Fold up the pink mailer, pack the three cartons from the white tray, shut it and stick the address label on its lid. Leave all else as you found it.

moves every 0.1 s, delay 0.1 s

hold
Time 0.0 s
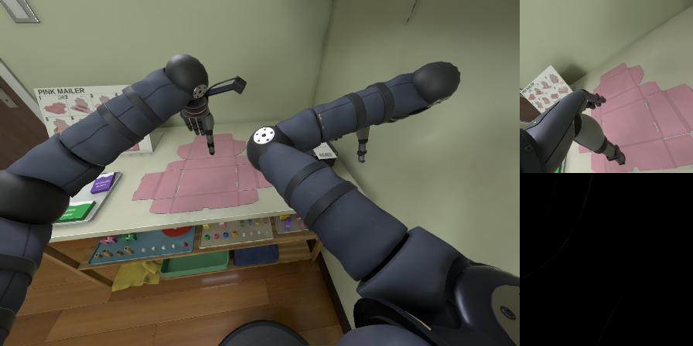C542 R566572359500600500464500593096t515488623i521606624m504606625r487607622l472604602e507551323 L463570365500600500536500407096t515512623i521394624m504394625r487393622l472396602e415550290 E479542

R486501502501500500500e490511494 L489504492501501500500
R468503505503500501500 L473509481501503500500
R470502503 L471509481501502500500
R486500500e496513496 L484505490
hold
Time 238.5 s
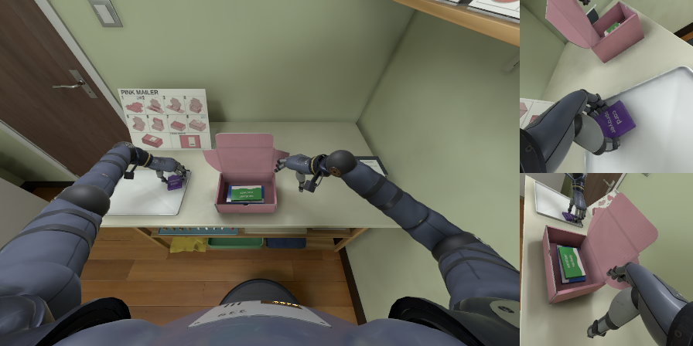C552 R529631346489599509429486569096t515488623i521606624m504606625r488606622l472605602e612602275 L403663368500600500403500476054t516488625i521420625m504419625r487420622l472423609e402589297 E500552

L499475500e478493487
L500480499500499500500e483493490
L501492499
hold
Lt499470494r501504500
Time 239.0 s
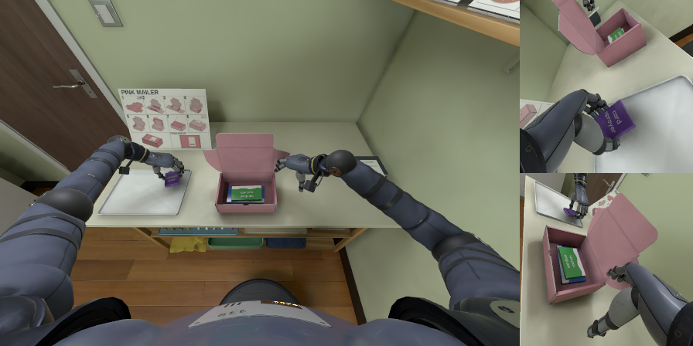C552 R529631346489599510429486569096t515488623i521606624m504606625r488606622l472605602e612602275 L404656368500600500403500475053t516488625i521420625m504419625r487420622l472423609e396587293 E500552

hold
hold
hold
hold
hold
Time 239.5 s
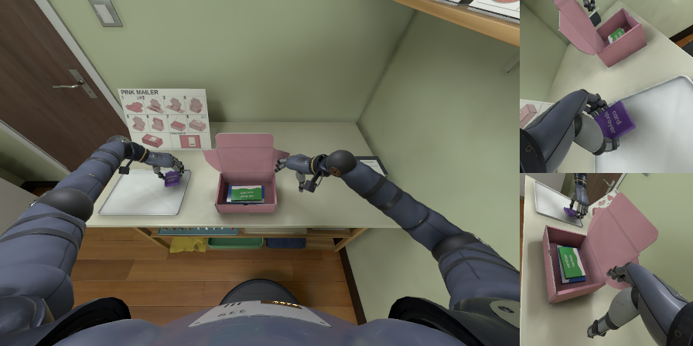C552 R529631346489599509429486569096t515488623i521606624m504606625r488606622l472605602e612602275 L404656368500600500403500475053t515488625i521420625m504419625r488419622l472423609e396587293 E500552

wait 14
Lt502470494
hold
hold
hold
hold
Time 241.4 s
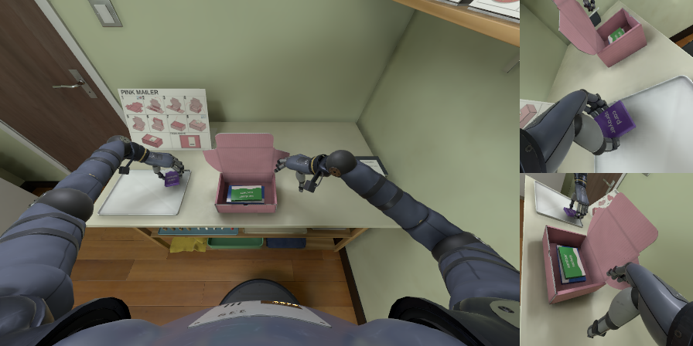C552 R529631346489599509429486569096t515488623i521606624m504606625r488606622l472605602e612602275 L404656368500600500403500475053t515488625i521420625m504419625r488419622l472423609e396587293 E500552

hold
hold
hold
hold
hold
hold
hold
hold
hold
hold
hold
hold
hold
Lt500470494i499517498m501510499
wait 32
L506481493500501500500
L512463484500503500500
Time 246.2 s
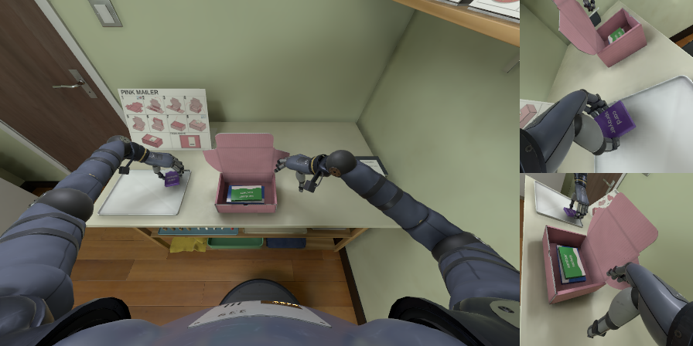C552 R529631346489599509429486569096t515488623i521606624m504606625r488606622l472605602e612602275 L404656368500600500403500475053t515488625i521420626m504419626r488419622l472423609e396587293 E500552

L517461475500504500500
L523469469500504500500
L529480466500504499500
L534488465500504499500
L539493470499504499500e488494484
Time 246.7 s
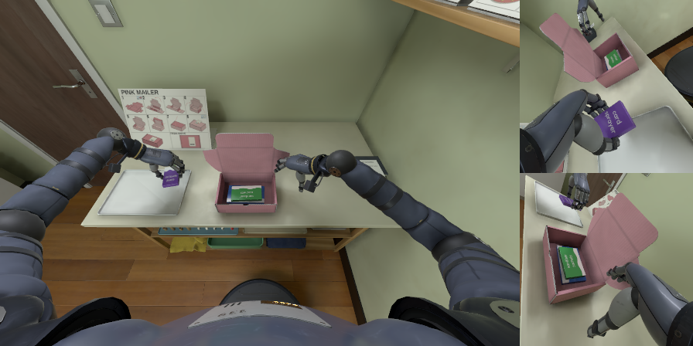C552 R529631346489599509429486569096t515488623i521606624m504606625r488606622l472605602e612602275 L414640355499600501402499482053t515488625i521420626m505419626r488419622l472423609e381583277 E500552

L543495478499504499500e496498495
L548498488500503499500
L552500496500503500500
L554500499499503500500
L554500500500502499500
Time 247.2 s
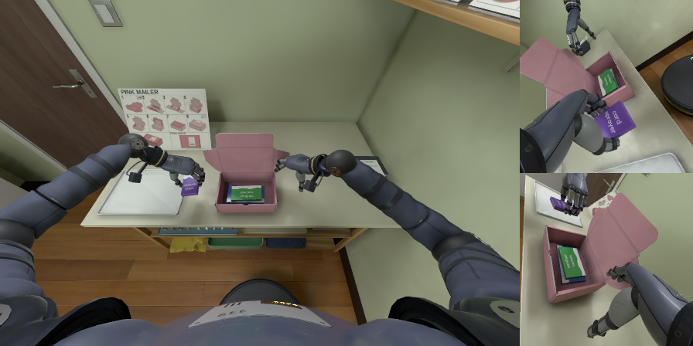C552 R529631346489599509429486569096t515488623i521606624m504606625r488606622l472605602e612602275 L439638345499600500401499488053t515488625i521420626m505419626r488419622l472423609e380584275 E500552

L553500500500502499500
L553500499500503500500
L554500499500503500500e525508523
L553500500500502500500
L550502501501502500500
